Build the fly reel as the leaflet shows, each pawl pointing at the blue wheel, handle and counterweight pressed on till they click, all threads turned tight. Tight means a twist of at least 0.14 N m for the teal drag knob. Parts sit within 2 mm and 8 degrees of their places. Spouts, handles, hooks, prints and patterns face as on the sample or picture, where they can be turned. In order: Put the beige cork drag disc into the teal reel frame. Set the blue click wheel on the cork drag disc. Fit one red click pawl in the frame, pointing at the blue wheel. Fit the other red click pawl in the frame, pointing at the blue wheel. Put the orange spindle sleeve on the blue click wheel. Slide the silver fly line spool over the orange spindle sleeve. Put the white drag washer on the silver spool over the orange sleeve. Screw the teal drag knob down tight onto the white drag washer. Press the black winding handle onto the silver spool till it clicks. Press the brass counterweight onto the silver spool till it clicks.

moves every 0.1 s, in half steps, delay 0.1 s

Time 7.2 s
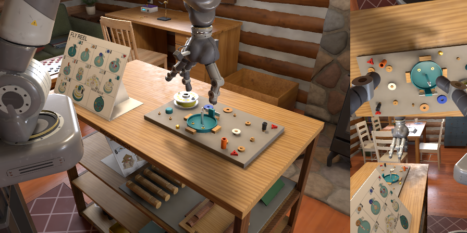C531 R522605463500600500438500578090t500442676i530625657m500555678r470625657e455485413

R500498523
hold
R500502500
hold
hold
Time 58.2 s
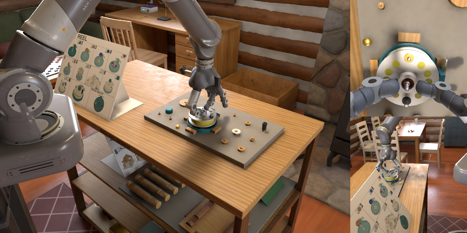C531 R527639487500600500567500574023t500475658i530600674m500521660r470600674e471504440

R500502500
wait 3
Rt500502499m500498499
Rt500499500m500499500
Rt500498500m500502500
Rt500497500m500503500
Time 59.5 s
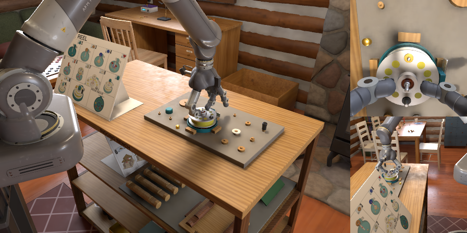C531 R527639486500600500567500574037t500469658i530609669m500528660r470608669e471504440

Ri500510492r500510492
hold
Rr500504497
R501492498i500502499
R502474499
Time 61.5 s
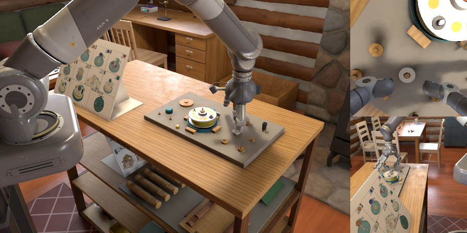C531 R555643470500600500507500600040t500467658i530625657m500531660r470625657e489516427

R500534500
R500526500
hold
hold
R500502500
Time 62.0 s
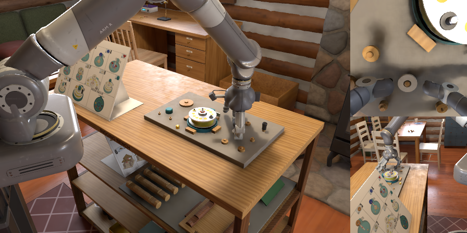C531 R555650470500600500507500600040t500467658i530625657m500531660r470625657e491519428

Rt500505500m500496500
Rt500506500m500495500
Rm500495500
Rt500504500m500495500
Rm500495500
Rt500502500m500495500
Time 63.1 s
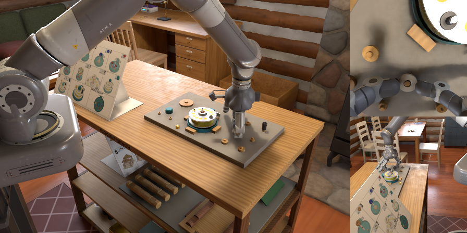C531 R555649470500600500507500600021t500475659i530625657m500519661r470625657e491519428

Ri500496503m500498498r500497503
Rt500502499m500497498r500496503
Ri500497503r500496503
Rt500502499i500495504m500497499
Rr500496503
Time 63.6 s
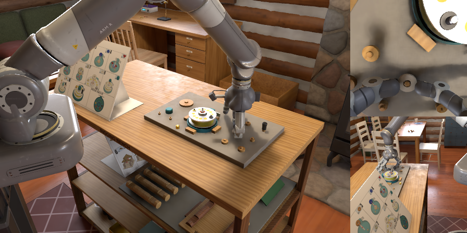C531 R555650470500600500507500600021t500475658i530621660m500519660r470620661e491519428

hold
R500500500
R500494500
R499484502
R495470505
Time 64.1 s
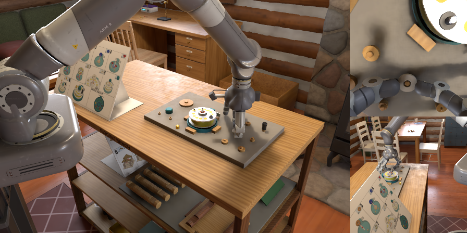C531 R555649470500600500507500600021t500475658i530616664m500519660r470617663e491519428

R483460508i500499501r500499501
R462452519500496500500
R440450532498494499500
R425458540498494499500
R420468543499494502500
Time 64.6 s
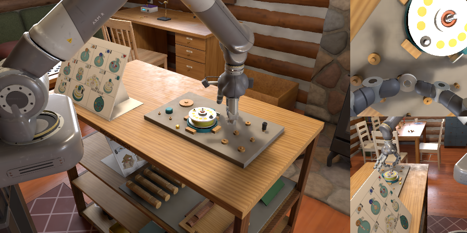C531 R548637475501600500505500600021t500475658i530616664m500519660r470616664e483510428

R422476543499494502500
R427482541499494502500
R447496529
R469508516500498500500
R488512507500498500500
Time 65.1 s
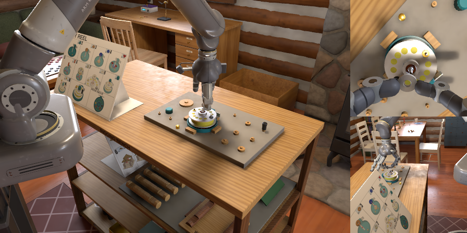C531 R528631486500600500500500600021t500475658i530615665m500519660r470616664e473501432

hold
R500502500
hold
hold
R500506500
R500510500
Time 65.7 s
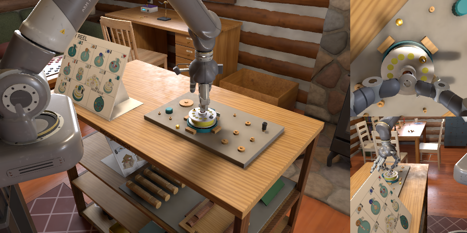C531 R526632487500600500499500600021t500475658i530615665m500519660r470616664e472501432

R501518498
R501524498
R500524500
R500520500
hold
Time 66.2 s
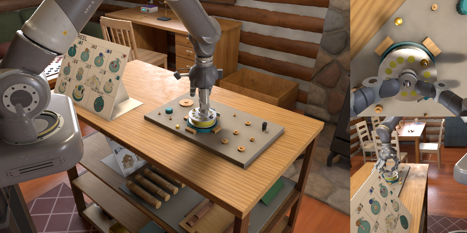C531 R526637487500600500499500600021t500475658i530615665m500519660r470616664e474503434

R500504500
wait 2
Rt500501500
Rm500499500
Rt500499500m500501500
Rt500498500m500503500
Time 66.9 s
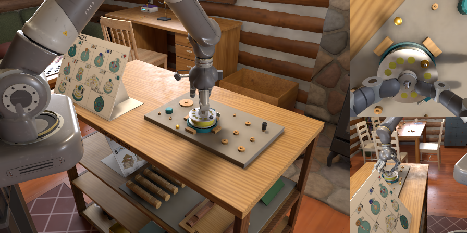C531 R526637487500600500499500600021t500475659i530615665m500519660r470616664e475504434

Rt500496500m500504500
Rt500492500i500504497m500510500r500504497
Rt500494500i500506495r500506495
Ri500507494r500507494
Ri500506495
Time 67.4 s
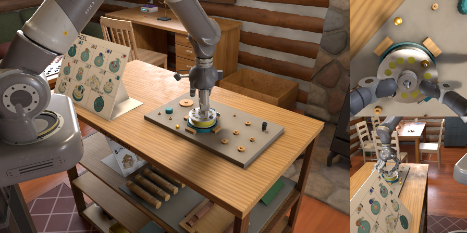C531 R526637487500600500499500600036t500469658i530619662m500528660r470620661e475504434

Rr500504497
Ri500502498
hold
R500500500t500501500
R498486501499498502500i500504497
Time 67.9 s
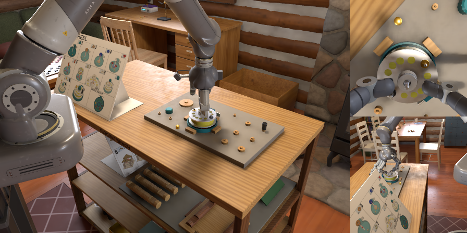C531 R526637487500600500499500600039t500467658i530622659m500530660r470625657e475504434

R493474504499494502500t500500499
R477472515500482500500i500504497
R459482528500468500500i500501499
R441502542500456500500
R431520550500448500500
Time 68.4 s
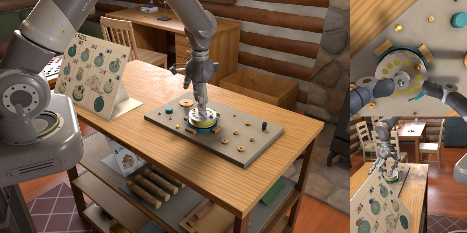C531 R520632491500600500481500598039t500468658i530625657m500530660r470625657e471501434

R428530553500444500500i500502498
R428534553500442500500
R429534549500446500500
R436532547502450501500
R451526535502462501500
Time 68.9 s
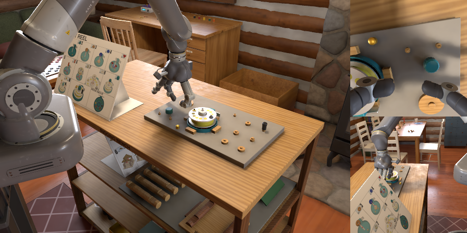C531 R501640506500600500434500575039t500468657i530623659m500530660r470625657e470504442

R470520521500476500500
R485512510500488500500
hold
hold
hold
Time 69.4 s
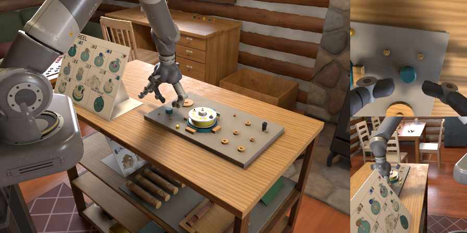C531 R495643510500600500422500563039t500468657i530623659m500530660r470625657e470506444

R500514500
R500526500
R500534500
R500534500502502501500
R498528499
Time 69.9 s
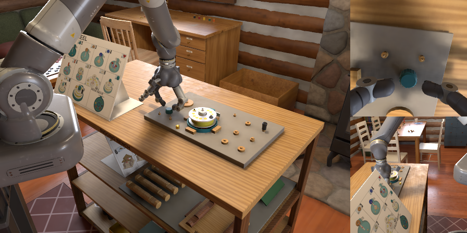C531 R495648510500600500422500563039t500468657i530623659m500530660r470625657e472508446

R500518500500500500500
hold
hold
Rt500504501i500502498m500495500
Rt500505501
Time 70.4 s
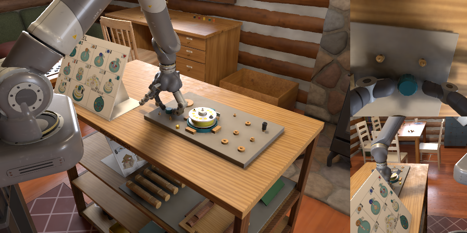C531 R495651510500600500423500563039t500468657i530623659m500530660r470625657e473511448

Rt500505500m500495500
Rt500504500m500495500
Rt500503500m500495500
Rt500503500m500495500
Rt500499499m500499499
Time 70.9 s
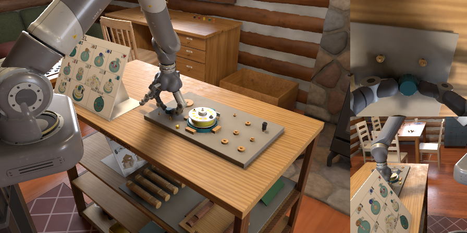C531 R495651510500600500423500563027t500473658i530622660m500523661r470625657e473511447

Rt500501498i500500499m500496497r500497502
Ri500497503r500494505
Rt500503499i500495504m500496499r500493506
Ri500496503r500492506
Rr500492506
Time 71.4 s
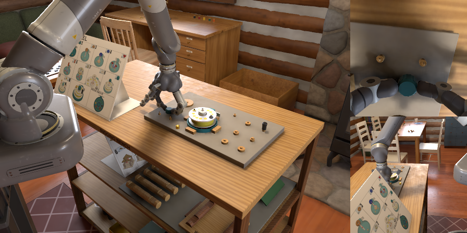C531 R495651510500600500423500563025t500473658i530617664m500521660r470619662e473511448

Ri500496503m500496499r500493505
Ri500495503r500493505
R501492498
R503478497500496500500i500496502r500496503
R515460490500480500500i500495503
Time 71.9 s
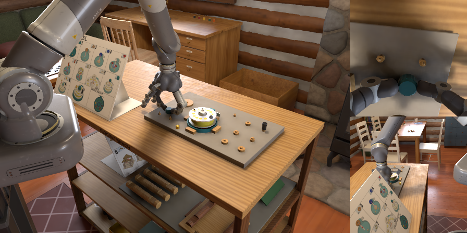C531 R495651510500600500423500563025t500473658i530611668m500521660r470609669e473510447

R528450479500464500500
R539454469500450500500i500496502r500501499
R545466464500440500500
R547476465499436502500
R549480465500436500500r500499500
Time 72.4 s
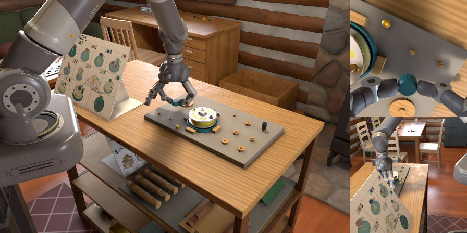C531 R503639504500600500405500531025t500473658i530605671m500521660r470608670e475505436

R549480463500438500500
R547480463500438500500m500496498r500497501
R549482463500436500500
R549484463500436500500
R547486465500438500500
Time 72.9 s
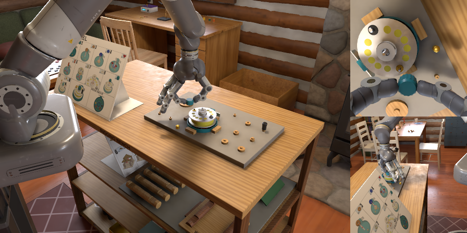C531 R516633493500600500405500470025t500473658i530605671m500521660r470605671e481505423

R542492468500444500500
R531504475500458500500e531520454
R519512484500474500500e547538442
R510510492500488500500e532530459
Re509508484
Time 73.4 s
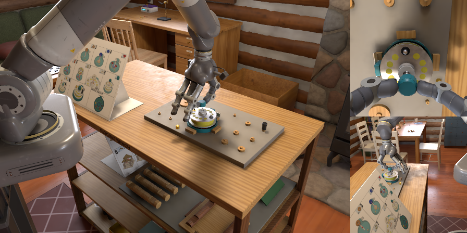C531 R525632486499600500428500431025t500473658i530605671m500521660r470605671e489511411

hold
hold
R500506500
R500508500
R499512502
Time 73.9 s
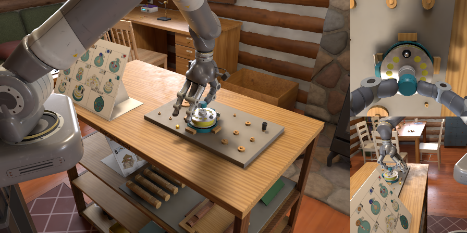C531 R526632486500600500429500430025t500473658i530605671m500521660r470605671e491513409

R500514500
R500516500
R500514500
R500510500
hold
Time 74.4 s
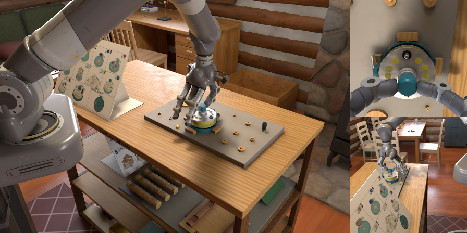C531 R526635486499600500429500430025t500473658i530605671m500521660r470605671e492514410

hold
hold
R500500500500528500500m500495498r500500501
R500500500500558500500t500503499i500498501r500498501
R500502500500580500500i500497502r500497502
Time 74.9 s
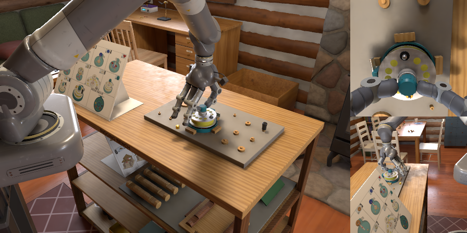C531 R526635486500600500415500447025t500473658i530605671m500521660r470605671e491513411

R498502499500594500500i500497502r500496502e469472529
R498502501500600500500i500497502
R498500501498602499500r500498501
R500500500500604500500
R502502501500604500500
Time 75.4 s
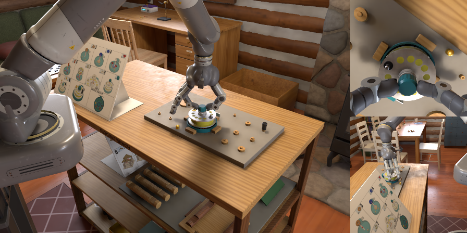C531 R526636486500600500404500529025t500473658i530601673m500521660r470601673e486509418

R499502502500604500500
R501502502500604500500
R502502501500606500500
R502502501499608502500
R502502501499608502500
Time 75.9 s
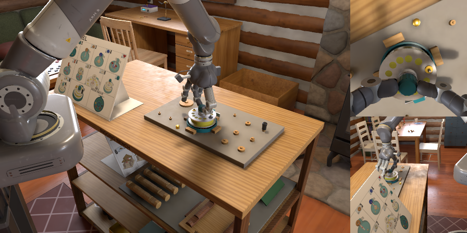C531 R526636487500600500475500597025t500473658i530601673m500521660r470601673e480505425

R502502501500608500500
R502502501500608500500
R502502501500608500500
R502502501500610500500
R502502501500610500500
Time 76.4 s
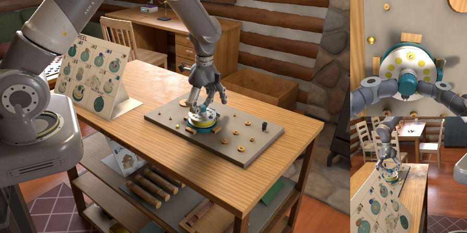C531 R526636487500600500571500570024t500473658i530601673m500521660r470601673e475503432

R502502499500608500500
R502502499500608500500
R501502498500610500500
R501502498498610499500
R501502498498608499500
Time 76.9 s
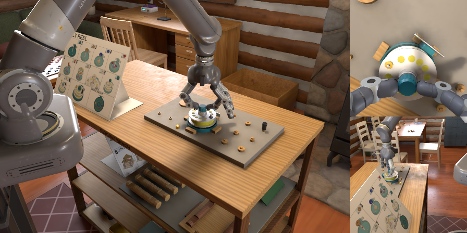C531 R527636486500600500593500462024t500473658i530601673m500521660r470601673e467502442

R501504498500608500500
R499504498500610500500
R499502498500610500500
R500502500500608500500e477500523
R500502500500608500500
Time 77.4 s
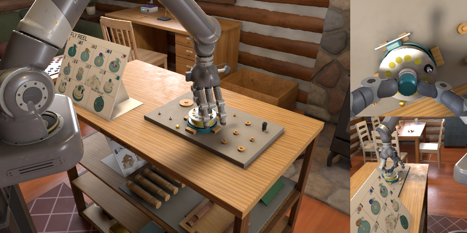C531 R526636486500600501513501401024t500473658i530601673m500521660r470601673e461503450

R499502498500610500500
R498504499500610500500
R498504499498608501500
R500502500498608501500
R500502500500600500500
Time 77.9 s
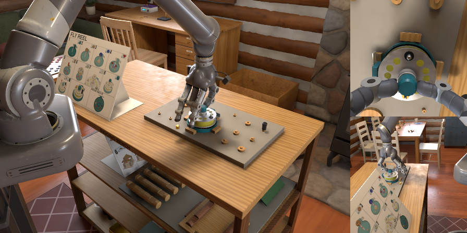C531 R526636486500600500420500440025t500473658i530601673m500521660r470601673e454506460

R498504499500582500500
R500502500500554500500e474512528
R500502500500522500500
hold
hold
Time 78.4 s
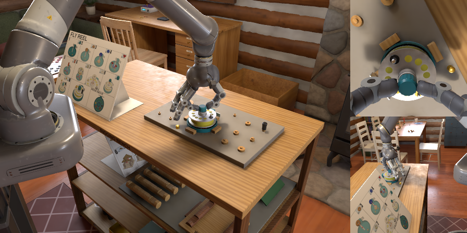C531 R526636486500600501402500478025t500473658i530601673m500521660r470601673e449509465

R502502499500500500500t500502499i500499500m500496498
Rt500501500i500499500m500499500
Rt500499500i500501500m500501500
Rt500497500i500501500m500502500
Rt500496500m500503500
Rt500495500m500504500
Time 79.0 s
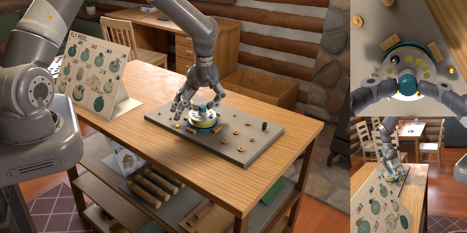C531 R526636486500600501402500478027t500473658i530601673m500523661r470601673e449509465

Ri500511493m500506500r500511493
Rt500498500i500516490r500517489
Ri500516489r500519488
Ri500513490r500514490
R498502499500496500500i500509493
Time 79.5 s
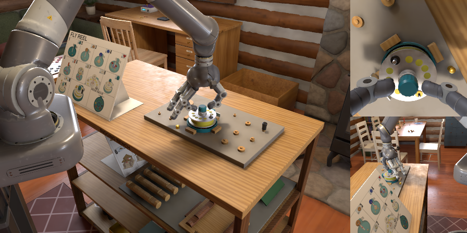C531 R526636486500600501402500478038t500468658i530616664m500530661r470619662e449509465

R500506500500472500500i500507495r500503497
R502508501500444500500r500505496
R502506501500416500500r500505496
R500502500500398500500r500504496
R501502498500390500500i500501499r500501499
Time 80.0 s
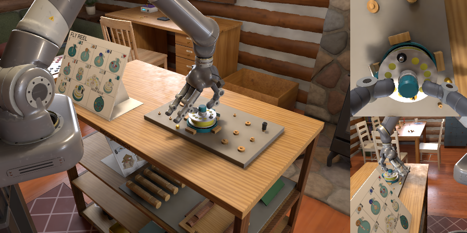C531 R526637486500600500425500434039t500468658i530624658m500530661r470624657e454507460

R500502500500390500500r500501499
R502502501502390501500r500503497
R500502500502390501500i500502498
R501500498500390500500
R500502500500390500500
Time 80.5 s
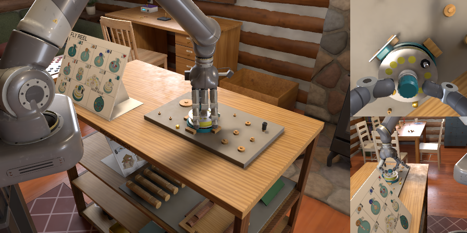C531 R526637486500600500512500401039t500468658i530623659m500530661r470623659e460504453

R499502502502390501500
R502502501502390501500
R502502499500390500500
R500502500500390500500
R499502502500390500500
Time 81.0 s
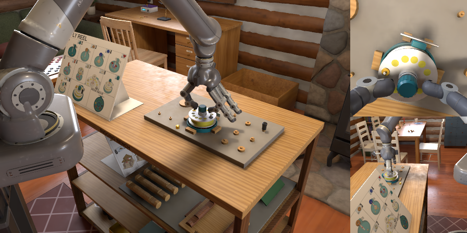C531 R527637486500600500596500472039t500468658i530623659m500530661r470622659e468503442

R500502500500390500500
R500502500500390500500
R500502500502390501500
R498502499502390501500
R498502499500390500500
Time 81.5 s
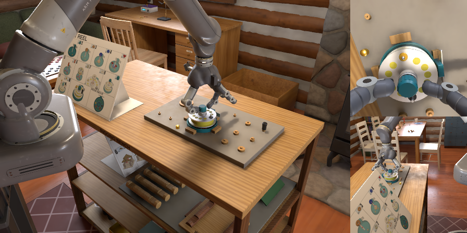C531 R526637486500600501570499571039t500468658i530623659m500530661r470622659e474503434

R500502500500390500500
R500502500500390500500
R498502499500390500500
R498504499500390500500
R500504500500392500500
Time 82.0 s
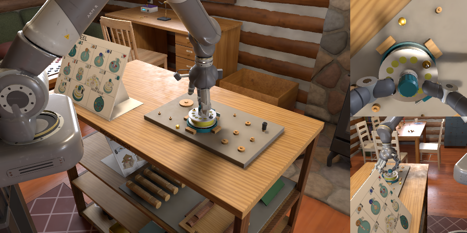C531 R526637486500600500471500596039t500468658i530623659m500530661r470622659e480505426

R500502500500394500500
R498502499500396500500
R498502499500396500500e519510468
R501502498500408500500
R502502499500426500500t500503500i500502498m500497499r500502498
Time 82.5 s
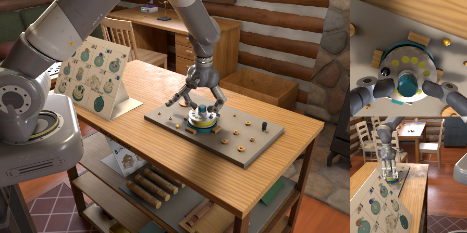C531 R526637486500600500404500527039t500468658i530623659m500530661r470622659e486509419

R500502500500456500500t500505500m500494499
hold
Rt500504500m500495500r500503497
Rt500503500m500495500
R500502500500500500500m500499500
